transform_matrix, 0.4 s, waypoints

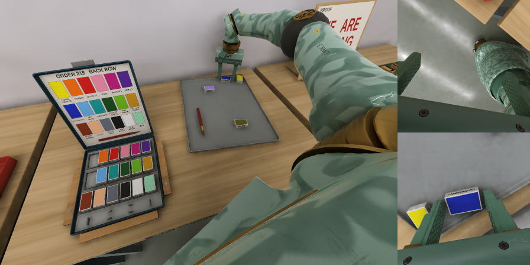R 580 -551 25, -1 0 -100, 81 59 -1, 53. L 324 403 193, 0 0 -100, 0 -100 0, 110. Base. Head -39 53. Camera 164 -47 431, 47 -38 -80, -63 -78 0
right matrix: -0.587 0.810 -0.009 0.580 0.810 0.587 0.002 -0.551 0.007 -0.006 -1.000 0.025; gripper: 0.053
left matrix: 1.000 0.001 0.002 0.324 0.001 -1.000 0.003 0.403 0.002 -0.003 -1.000 0.193; gripper: 0.110
base: 0.000 0.000 0.000
head: -0.681 0.920

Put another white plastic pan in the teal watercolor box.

right matrix: -0.581 0.814 -0.009 0.580 0.814 0.581 0.004 -0.551 0.008 -0.005 -1.000 0.024; gripper: 0.030
left matrix: 1.000 -0.001 0.000 0.323 -0.001 -1.000 0.000 0.403 0.000 0.000 -1.000 0.192
head: -0.678 0.920
